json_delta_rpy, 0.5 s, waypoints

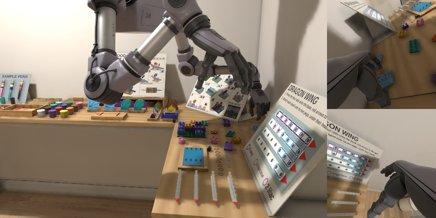R 451 -330 308, 1 0 -100, 100 0 1, 96, tips 15 -12 123, 26 105 124, 5 106 125, -16 106 122, -40 102 103. L 427 343 52, -1 2 -100, -62 79 2, 35, tips 15 -12 113, 24 -81 114, 5 -43 74, -11 -40 66, -27 -38 59. Base. Camera 633 -956 414, -47 85 -25, 88 48 -1

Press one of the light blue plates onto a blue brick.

{"right": {"position": {"x": -0.4, "y": 0.2, "z": 0.4}, "rotation": {"roll": 0.1, "pitch": 0.1, "yaw": 0.0}, "thumb": {"thumb_x": 0.0, "thumb_y": 0.1, "thumb_z": 0.0}, "index": {"index_x": 0.0, "index_y": -0.1, "index_z": 0.0}, "middle": {"middle_x": 0.0, "middle_y": -0.1, "middle_z": 0.0}, "ring": {"ring_x": 0.0, "ring_y": -0.1, "ring_z": 0.0}}, "left": {"position": {"x": 31.4, "y": 1.2, "z": -16.1}, "rotation": {"roll": 0.0, "pitch": -0.2, "yaw": 0.6}, "thumb": {"thumb_x": 0.2, "thumb_y": -0.5, "thumb_z": -0.5}, "index": {"index_x": -0.4, "index_y": 0.0, "index_z": 0.0}, "middle": {"middle_x": 0.0, "middle_y": 0.0, "middle_z": 0.1}, "ring": {"ring_x": -0.3, "ring_y": 0.0, "ring_z": -0.5}, "little": {"little_x": 0.0, "little_y": 0.0, "little_z": 0.1}}, "base": {"forward": -0.4, "left": -0.4, "turn_left": 0.0}}
